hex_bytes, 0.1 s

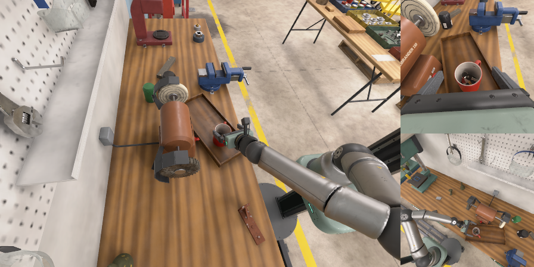R 163 656 463, -29 55 78, 94 0 34, 110. Camera 802, 6 83 56, 100 -7 0

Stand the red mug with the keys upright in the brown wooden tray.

8378027B1800800800000
